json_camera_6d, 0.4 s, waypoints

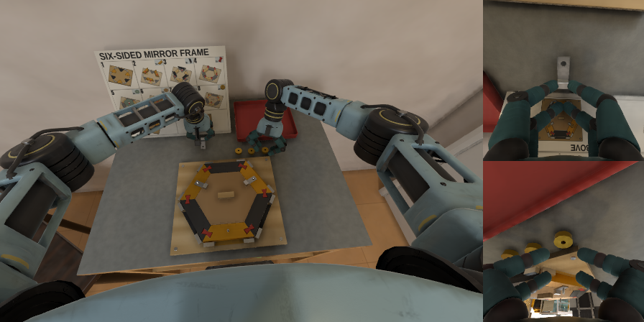R 81 -30 680, -15 81 56, 94 30 -18, 32, tips 19 -24 109, 19 24 109, -19 24 109, -19 -24 109. L -150 -102 706, -4 27 96, -99 11 -7, 12, tips 19 13 130, 19 -15 131, -19 -7 128, -19 6 128. Base. Head -5 58. Camera 587, 0 -53 -85
{"right": {"position": [0.081, -0.030, 0.680], "rotation": [0.319, -0.498, 0.807, 0.936, 0.301, -0.184], "gripper": 0.032, "thumb": [0.019, -0.024, 0.109], "index": [0.019, 0.024, 0.109], "middle": [-0.019, 0.024, 0.109], "ring": [-0.019, -0.024, 0.109]}, "left": {"position": [-0.150, -0.102, 0.706], "rotation": [0.126, 0.955, -0.267, -0.991, 0.110, -0.073], "gripper": 0.012, "thumb": [0.019, 0.013, 0.130], "index": [0.019, -0.015, 0.131], "middle": [-0.019, -0.007, 0.128], "ring": [-0.019, 0.006, 0.128]}, "base": [0.000, 0.000, 0.000], "head": [-0.088, 1.012]}

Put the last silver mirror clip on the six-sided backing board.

{"right": {"position": [0.081, -0.029, 0.680], "rotation": [0.318, -0.498, 0.807, 0.936, 0.301, -0.184], "gripper": 0.032, "thumb": [0.019, -0.024, 0.109], "index": [0.019, 0.024, 0.109], "middle": [-0.019, 0.024, 0.109], "ring": [-0.019, -0.024, 0.109]}, "left": {"position": [-0.138, -0.097, 0.654], "rotation": [-0.505, 0.824, -0.257, -0.862, -0.494, 0.110], "gripper": 0.000, "thumb": [0.019, 0.004, 0.127], "index": [0.019, -0.001, 0.125], "middle": [-0.019, 0.000, 0.125], "ring": [-0.019, -0.001, 0.125]}, "base": [0.000, 0.000, 0.000], "head": [-0.088, 1.012]}
